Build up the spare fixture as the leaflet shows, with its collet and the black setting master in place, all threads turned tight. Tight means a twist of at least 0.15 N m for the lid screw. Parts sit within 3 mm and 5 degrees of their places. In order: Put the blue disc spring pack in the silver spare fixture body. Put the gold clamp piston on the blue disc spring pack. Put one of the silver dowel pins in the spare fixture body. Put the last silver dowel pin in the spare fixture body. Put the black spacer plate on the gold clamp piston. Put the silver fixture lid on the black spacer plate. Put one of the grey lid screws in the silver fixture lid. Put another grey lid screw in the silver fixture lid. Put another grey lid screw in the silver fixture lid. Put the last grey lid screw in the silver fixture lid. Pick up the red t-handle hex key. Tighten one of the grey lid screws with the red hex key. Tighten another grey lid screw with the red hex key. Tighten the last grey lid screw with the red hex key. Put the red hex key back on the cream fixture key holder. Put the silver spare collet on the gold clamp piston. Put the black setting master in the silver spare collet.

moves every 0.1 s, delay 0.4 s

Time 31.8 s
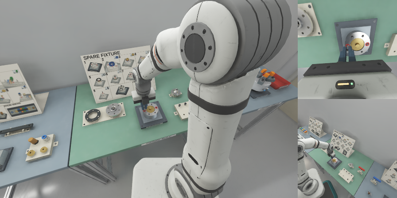C550 R492640350500600500596500530007e522519290

R500505500
R500504500
R500505500
R500505500
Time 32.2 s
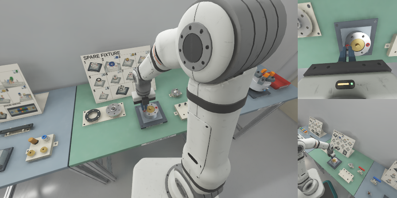C550 R492642350500600500596500530007e522519290

R500505500
R500505500
R500505500
R500503500
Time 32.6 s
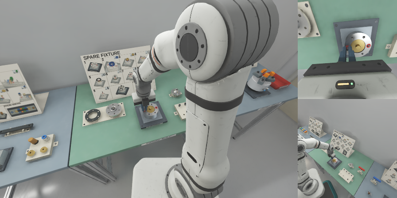C550 R492644350500600500596500530007e521520292

hold
hold
R500500500
hold
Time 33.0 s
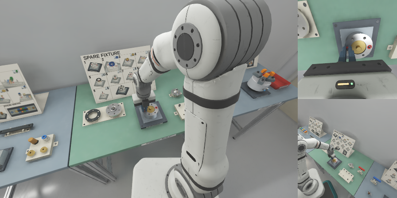C550 R492646351500600500596500530007e520520293

hold
hold
R500500500500500500512
hold
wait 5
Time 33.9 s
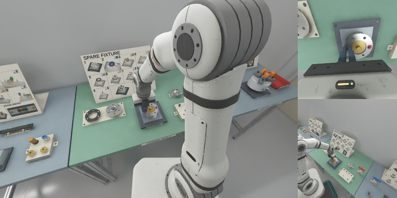C550 R492646351500600500596500530011e520520293

hold
R500493500
R501486500
R507477500
R517473501
R532478501
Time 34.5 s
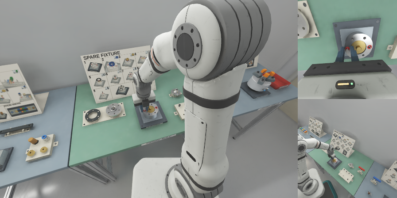C550 R492645351500600500596500530019e520520293

R545487502
R551496503
R552502503500500500504
R553504502
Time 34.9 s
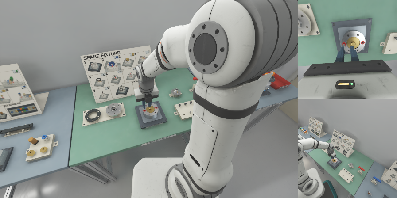C550 R497636351500600500595500530019e524518287

R554504502
R554505502
R553505503
R553505503
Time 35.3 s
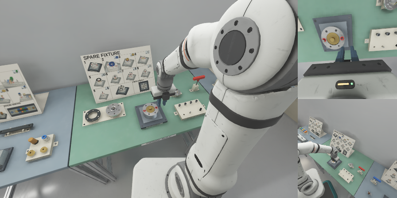C550 R518635352499600500596501530019e531516282

R552507503
R546511502
R538515502
R525518501
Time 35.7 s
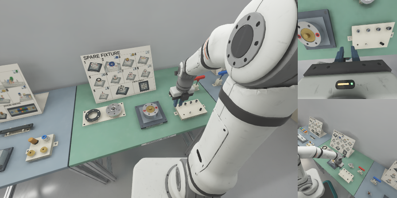C550 R540636353499600500596501530023e536516283

R513519501
R505515500
R502509500
R500504500
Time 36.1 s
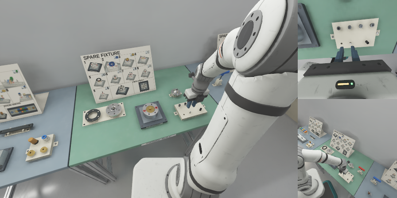C550 R558641353499600500596501529023e541518288

hold
hold
hold
R500505499
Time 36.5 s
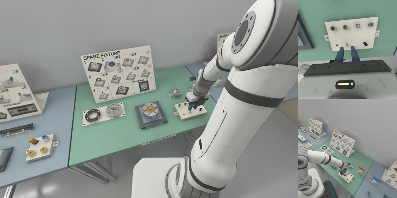C550 R560647353500600500595500530023e543519294

R500510499
R500515500
R500517500
R500515500
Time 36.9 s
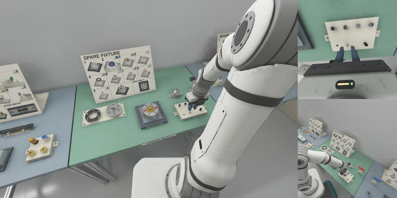C550 R560647354500600500595500530023e543519294

R500510499
R500505499
hold
hold
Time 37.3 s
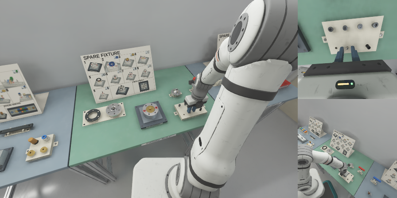C550 R560653353500600500596500530023e545521298

R500500500500500500478
hold
hold
hold
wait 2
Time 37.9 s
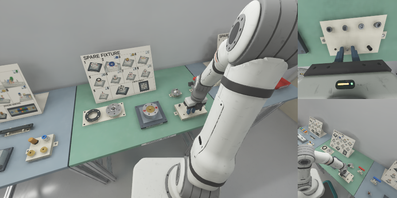C550 R560655353500600500596500530023e545522300

hold
hold
R500493500
R499484500
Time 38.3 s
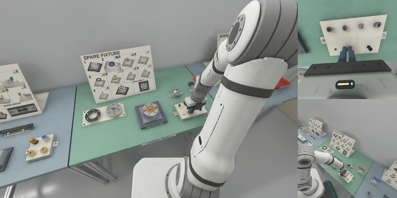C550 R560655353500600500596500530007e545522301

R496474500
R491468500
R479466501
R466469502
R456477502
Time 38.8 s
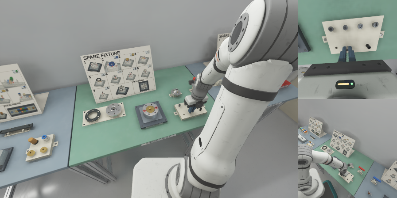C550 R560651353500600500596500530007e544521298

R451485503
R449489503
R449491503
R449493502
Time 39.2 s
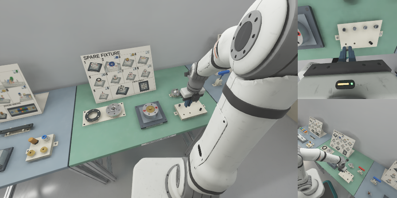C550 R549638354501600500596499530007e539517287

R450496502
R455503502
R463510502
R477517502
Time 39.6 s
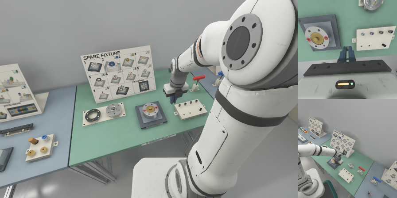C550 R528633355501600500596499530007e534516283

R489519501
R497515500
R499508500500500500500
R500503500
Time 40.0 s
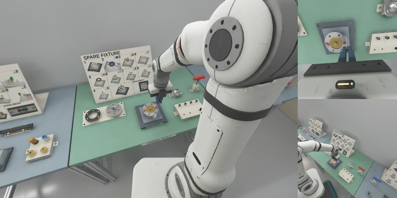C550 R511635356500600500595500530007e529517286

R500501500
hold
hold
hold
